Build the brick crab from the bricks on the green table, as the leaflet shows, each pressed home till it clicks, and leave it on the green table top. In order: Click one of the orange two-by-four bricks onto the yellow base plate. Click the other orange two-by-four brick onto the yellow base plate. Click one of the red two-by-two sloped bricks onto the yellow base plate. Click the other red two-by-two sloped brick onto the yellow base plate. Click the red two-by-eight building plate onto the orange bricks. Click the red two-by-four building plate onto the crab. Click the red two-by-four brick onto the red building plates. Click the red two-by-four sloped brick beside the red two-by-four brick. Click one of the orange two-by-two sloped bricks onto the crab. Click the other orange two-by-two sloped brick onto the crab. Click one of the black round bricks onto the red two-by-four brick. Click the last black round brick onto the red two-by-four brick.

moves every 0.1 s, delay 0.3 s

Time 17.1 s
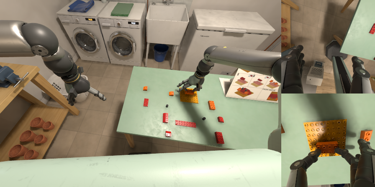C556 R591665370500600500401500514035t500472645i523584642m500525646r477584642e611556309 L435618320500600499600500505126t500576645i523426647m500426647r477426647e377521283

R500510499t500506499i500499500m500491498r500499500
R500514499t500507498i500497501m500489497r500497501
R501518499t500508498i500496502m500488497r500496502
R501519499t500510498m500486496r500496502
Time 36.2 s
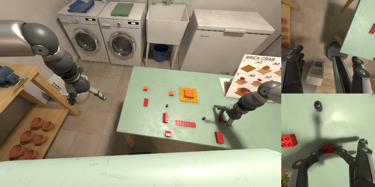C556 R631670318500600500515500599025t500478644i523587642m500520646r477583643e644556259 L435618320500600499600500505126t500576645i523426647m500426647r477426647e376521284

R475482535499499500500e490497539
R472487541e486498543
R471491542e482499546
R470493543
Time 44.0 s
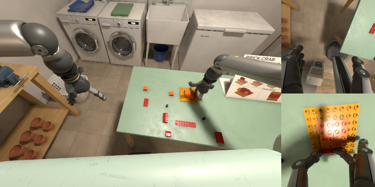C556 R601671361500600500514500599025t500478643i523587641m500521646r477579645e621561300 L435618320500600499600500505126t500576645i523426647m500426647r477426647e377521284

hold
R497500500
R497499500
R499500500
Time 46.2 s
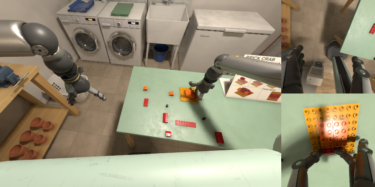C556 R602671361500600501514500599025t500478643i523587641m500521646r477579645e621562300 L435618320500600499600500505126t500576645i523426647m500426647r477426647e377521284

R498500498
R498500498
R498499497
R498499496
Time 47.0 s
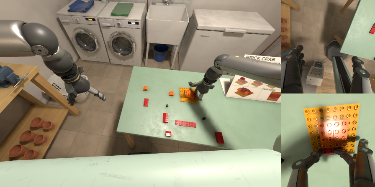C556 R601671360500600500514500599025t500478643i523587641m500521646r477579645e621561299 L435618320500600499600500505126t500576645i523426647m500426647r477426647e377521283

R500501500
R499500500
hold
R499499500
R498499500
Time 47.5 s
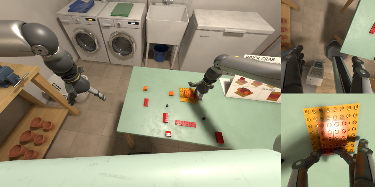C556 R601671361500600500514500599025t500478644i523587641m500521646r477579645e621562300 L435618320500600499600500505126t500576645i523426647m500426647r477426647e377521284

R498499499
R498498499
R498499499
R498500500
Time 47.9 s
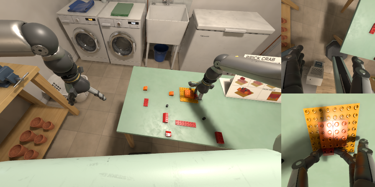C556 R601671361500600500514500599025t500478644i523587641m500521646r477579645e621562300 L435618320500600499600500505126t500576645i523426647m500426647r477426647e377521284

R499502499
R500503499
hold
R501502498
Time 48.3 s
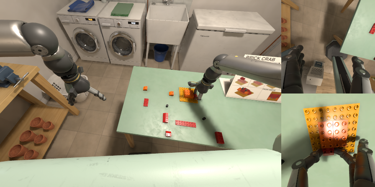C556 R600671361500600500514500599025t500478644i523587641m500521646r477579645e621562300 L435618320500600499600500505126t500576645i523426647m500426647r477426647e377521283

R501501499
R501501500
hold
R501499500
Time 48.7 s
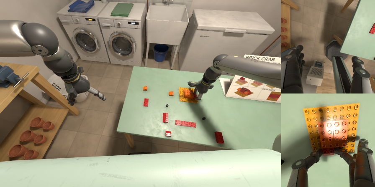C556 R600671361500600500514500599025t500478643i523587641m500521646r477579645e621562300 L435618320500600499600500505126t500576645i523426647m500426647r477426647e377521284

R501499501
hold
R501498500
R501499500
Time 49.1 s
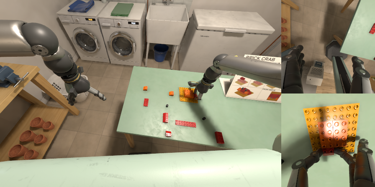C556 R601671361500600500514500599025t500478644i523587641m500521646r477579645e621562300 L435618320500600499600500505126t500576645i523426647m500426647r477426647e377521284

R500501499
R499502499
R499503499
R498503498
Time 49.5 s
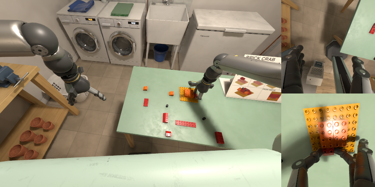C556 R601671362500600500514500599025t500478643i523587641m500521646r477579645e620562300 L435618320500600499600500505126t500576645i523426647m500426647r477426647e377521283

R498502498
R499501499
hold
R500500498
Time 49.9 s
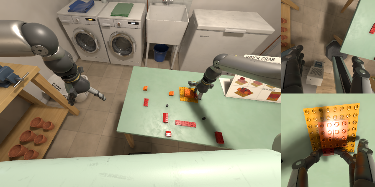C556 R601671362500600501514499599025t500478643i523587641m500521646r477579645e620562301 L435618320500600499600500505126t500576645i523426647m500426647r477426647e377521284

R501499498
R501500499
R501499499
R502498498
R503500498
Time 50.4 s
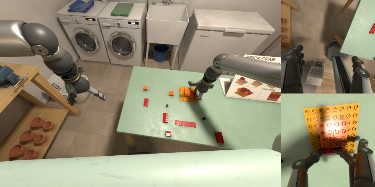C556 R601671362500600500514500599025t500478643i523587641m500521646r477579645e621562300 L435618320500600499600500505126t500576645i523426647m500426647r477426647e377521284

R501501499
R500502499
R500503499
R499503500
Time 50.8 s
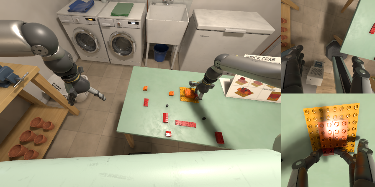C556 R602671361500600500514500599025t500478643i523587641m500521646r477579645e621562300 L435618320500600499600500505126t500576645i523426647m500426647r477426647e377521283

R499502499
R500500498
R500501498
R500500498
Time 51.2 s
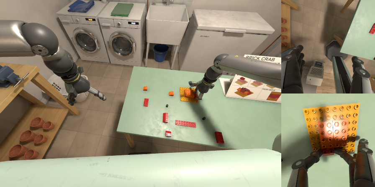C556 R602671362500600500514500599025t500478643i523587641m500521646r477579645e621562301 L435618320500600499600500505126t500576645i523426647m500426647r477426647e377521284

R500499497
R500500496
R499499496
R499498496
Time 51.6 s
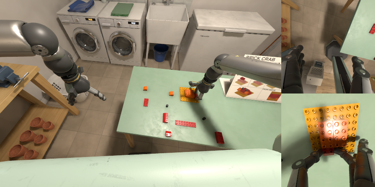C556 R602671361500600500514500599025t500478643i523587641m500521646r477579645e621562300 L435618320500600499600500505126t500576645i523426647m500426647r477426647e377521284

R499500498
R499501500
R499502500
hold
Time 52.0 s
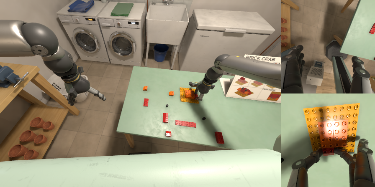C556 R602671360500600500514500599025t500478643i523587641m500521646r477579645e622562299 L435618320500600499600500505126t500576645i523426647m500426647r477426647e377521283

R499503501
R498502502
R498500500
R499501499
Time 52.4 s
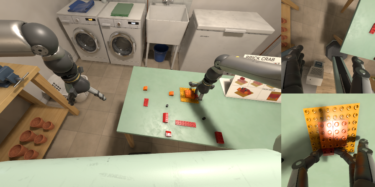C556 R602671361500600500514500599025t500478643i523587641m500521646r477579645e622562300 L435618320500600499600500505126t500576645i523426647m500426647r477426647e377521284

R500502498
hold
hold
R500503498
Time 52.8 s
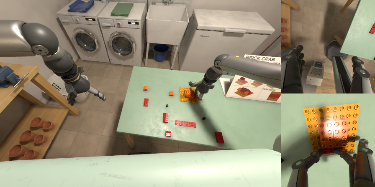C556 R601671361500600500514500599025t500478643i523587641m500521646r477579645e621562299 L435618320500600499600500505126t500576645i523426647m500426647r477426647e377521284

R499502498
R498501497
hold
R498500497
R497499497
R497500498
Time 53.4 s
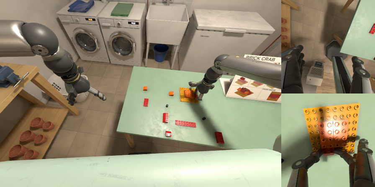C556 R601671360500600501514499599025t500478643i523587641m500521646r477579645e622562299 L435618320500600499600500505126t500576645i523426647m500426647r477426647e377521284

R498499500
R498499501
R498500501
R499501500
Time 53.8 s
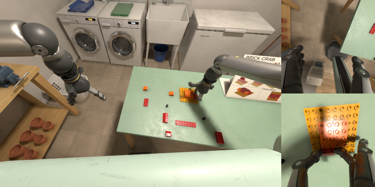C556 R601671360500600500514500599025t500478643i523587641m500521646r477579645e622562299 L435618320500600499600500505126t500576645i523426647m500426647r477426647e377521284

R499502499
R500502499
R501502499
R500501500
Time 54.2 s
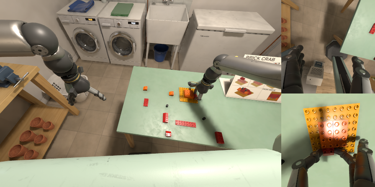C556 R600671361500600500514500599025t500478643i523587641m500521646r477579645e621562300 L435618320500600499600500505126t500576645i523426647m500426647r477426647e377521284

R500500501
hold
hold
R501499500
R500500500
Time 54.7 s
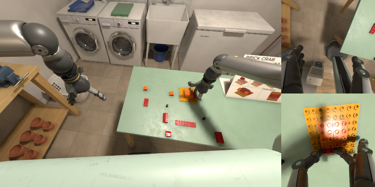C556 R600671361500600500514500599025t500478643i523587641m500521646r477579645e621562300 L435618320500600499600500505126t500576645i523426647m500426647r477426647e377521284

R500501500
R500502499
R499502498
hold
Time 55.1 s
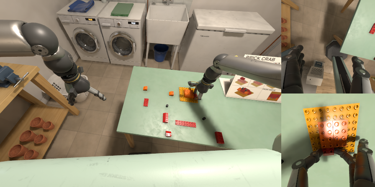C556 R600671361500600500514500599025t500478643i523587641m500521646r477579645e621562300 L435618320500600499600500505126t500576645i523426647m500426647r477426647e377521284

R500501500t500524490m500463480r500499500
R500500500
hold
R501499500
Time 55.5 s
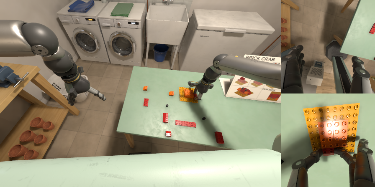C556 R600671361500600500514500599025t500478643i523587641m500521646r477579645e621563300 L435618320500600499600500505126t500576645i523426647m500426647r477426647e377521284

hold
R501500500
R501501500
R500502499
hold
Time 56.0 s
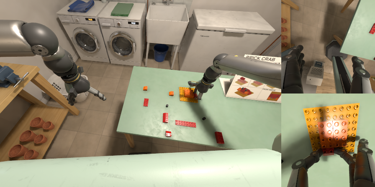C556 R601671362500600500514500599025t500478644i523587641m500521646r477578645e621562300 L435618320500600499600500505126t500576645i523426647m500426647r477426647e377521284

hold
R501501498
R502500498
hold
R502500498
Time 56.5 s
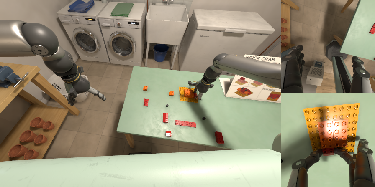C556 R601671362500600500514500599025t500478644i523587641m500521645r477578645e620563301 L435618320500600499600500505126t500576645i523426647m500426647r477426647e377521284

R503499497
R502500497
R500502499
hold
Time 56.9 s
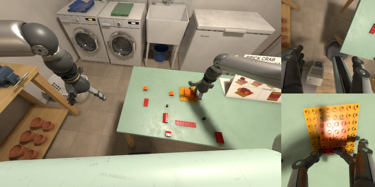C556 R601671362500600500514500599025t500478644i523587641m500521646r477578645e621563300 L435618320500600499600500505126t500576645i523426647m500426647r477426647e377521284

hold
R498502499
R498500499
hold
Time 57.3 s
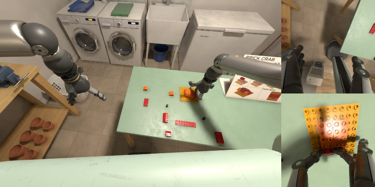C556 R602671362500600500514500599025t500478644i523587641m500521645r477578645e621563300 L435618320500600499600500505126t500576645i523426647m500426647r477426647e377521284

R499500498
R498499497
hold
R499501498
hold
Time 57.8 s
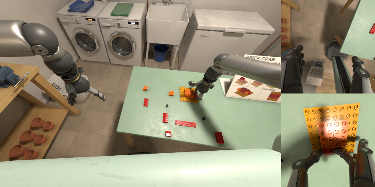C556 R601671361500600500514500599025t500478644i523587641m500521646r477578645e621563300 L435618320500600499600500505126t500576645i523426647m500426647r477426647e377521284

R500502498
hold
R500502499
R500502498
R499501498
hold
R499500498
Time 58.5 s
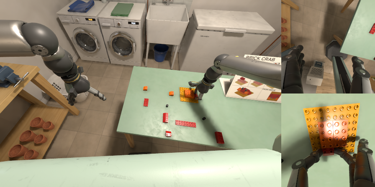C556 R601671361500600500514500599025t500478644i523587641m500521645r477578645e621563300 L435618320500600499600500505126t500576645i523426647m500426647r477426647e377521284

R499499498
hold
R499499499
hold
hold
R499500499
R499501499
R499502499
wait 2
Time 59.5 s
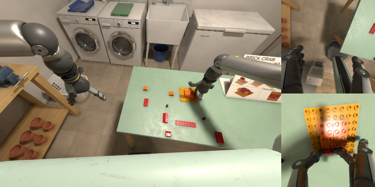C556 R601671361500600500514500599025t500478644i523587641m500521645r477578645e621563299 L435618320500600499600500505126t500576645i523426647m500426647r477426647e377521283

R499503499
R499504499
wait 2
R499506499
R499507499
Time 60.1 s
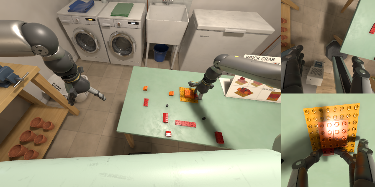C556 R601671361500600500514500599024t500478644i523587641m500521645r477578645e621563300 L435618320500600499600500505126t500576645i523426647m500426647r477426647e377521284

hold
Rm500464482
hold
hold
R499509499
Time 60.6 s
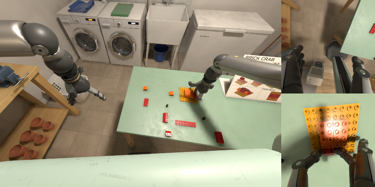C556 R601671361500600500514500599024t500478643i523587641m500521645r477578645e621563301 L435618320500600499600500505126t500576645i523426647m500426647r477426647e377521284

R499510499
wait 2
R499512499
R499513499
hold
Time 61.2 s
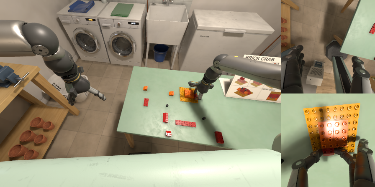C556 R601671362500600500514500599024t500478643i523587641m500521645r477578645e621563301 L435618321500600499600500505126t500576645i523426647m500426647r477426647e377521285

hold
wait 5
R499506499t500512496i500501499m500480493
R500501499t500501500i500501500m500499500
R499499499t500499500m500500501
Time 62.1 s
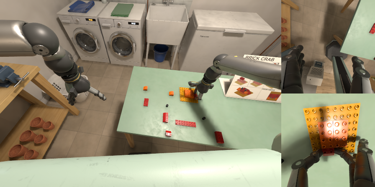C556 R601671362500600500514500599024t500478643i523587641m500521645r477578645e621563302 L435618321500600499600500505126t500576645i523426647m500426647r477426647e377521285

R499499499i500501499m500501500
Rt500500499m500501500
Ri500499501m500501500
Rt500498500i500498502m500503500
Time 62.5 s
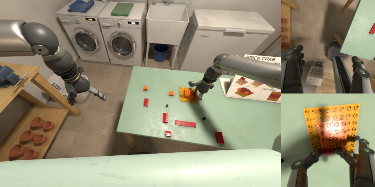C556 R601671361500600500514500599028t500476644i523587641m500522646r477578645e621563300 L435618320500600499600500505126t500576645i523426647m500426647r477426647e377521284

R500499499t500497500i500498501
R500498499i500501500m500503500
R500492499t500499500m500501500
R500486499t500499502i500518487m500500501r500525484
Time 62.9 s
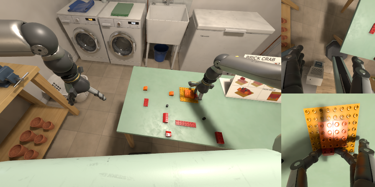C556 R601671361500600500514500599031t500475643i523586642m500524646r477578645e621563300 L435618320500600499600500505126t500576645i523426647m500426647r477426647e377521283

R502485499t500502502m500496501
R503487499
R502490499t500504500m500495500
R501493499t500505500m500494500
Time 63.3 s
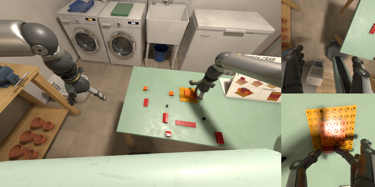C556 R601667361500600500514500599035t500473644i523593637m500526646r477589639e622562299 L435618320500600499600500505126t500576645i523426647m500426647r477426647e377521283

R500496499t500505500m500494500
Rt500505500m500494500
R499501499t500505500m500494500
R499504499t500505500m500494500
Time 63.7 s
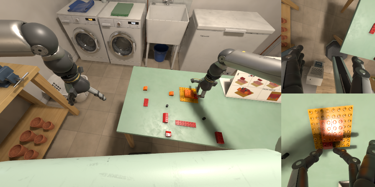C556 R602664361500600500514500599025t500477645i523602630m500520647r477602629e623560298 L435618320500600499600500505126t500576645i523426647m500426647r477426647e377521283

R500505499t500505500m500494500
R500505499t500505500
R499505499t500505500
R499505499t500501500m500498499
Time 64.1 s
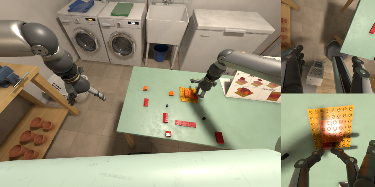C556 R602665361500600500514500599013t500482645i523602629m500513647r477602629e623560298 L435618320500600499600500505126t500576645i523426647m500426647r477426647e377521283

R500505499t500504498i500498501m500493497r500498501
R500506499t500507497i500495504m500488495r500494505
R500508499t500509497i500494505m500486494r500494505
R500508500t500510496i500494505m500487493r500494505
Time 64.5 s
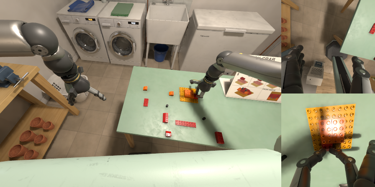C556 R602667361500600500514500599006t500486645i523602629m500510647r477602629e622561299 L435618320500600499600500505126t500576645i523426647m500426647r477426647e377521284

R500508501t500508497i500494505m500489494r500494505
Rt500507498i500493505m500490495r500493505
Ri500493504r500493504
Ri500493504r500493504
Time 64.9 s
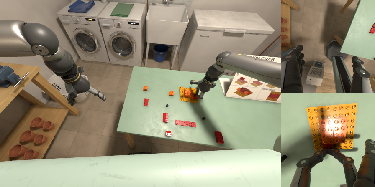C556 R602668361500600500514500599000t500490642i523596635m500503644r477596635e622562300 L435618321500600500600500505126t500576645i523426647m500426647r477426647e377521285

Ri500493504r500493504
R501500500500500500500i500493504r500493504
Ri500493504r500493504
Rt500506498i500494503m500491495r500493503
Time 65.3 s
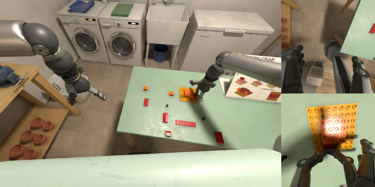C556 R602668362499600500514500599000t500490642i523588640m500503644r477588640e622562300 L435618321500600499600500505126t500576645i523426647m500426647r477426647e377521285

Ri500495502r500495502
Rt500505497m500492495
Rt500504498i500497501m500494496r500497501
R500497499t500494502i500502499m500508503r500502499
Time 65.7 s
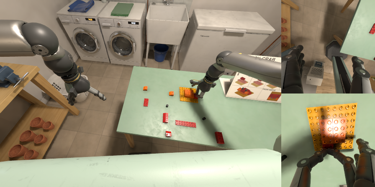C556 R602668361499600499514501599000t500490643i523580644m500503644r477579644e622562299 L435618320500600499600500505126t500576645i523426647m500426647r477426647e377521284

R500490499i500520488m500511503r500521488
R493485491500496500500t500491502i500525484m500514503r500526484
R483484479500490500500t500490501i500519488m500513501r500518488
R472486467501484500500t500489501i500510492m500512501r500509493
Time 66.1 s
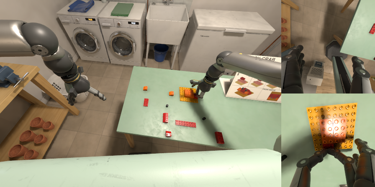C556 R602667361499600499514501599000t500488643i523578645m500506645r477578645e622562299 L435618320500600499600500505126t500576645i523426647m500426647r477426647e377521283

R465489460501478500500t500488500i500504497m500511500
R461493456500473500500t500488500m500511500
R459496454500471500500i500503497e503498496
R459497454500471499500i500501499e499499501
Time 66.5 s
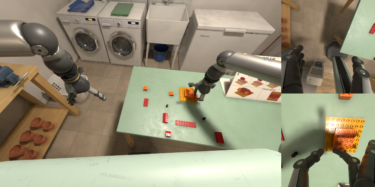C556 R593661351499600500496500600025t500478645i523601630m500521647r477601630e627559294 L435618320500600499600500505126t500576645i523426647m500426647r477426647e377521283

R460498454500471500500t500498500i500501499m500501500e497499504
R460499454499471500500i500502498e494504508
R460499454499472500500i500502498e490505513
R459500453500471500500
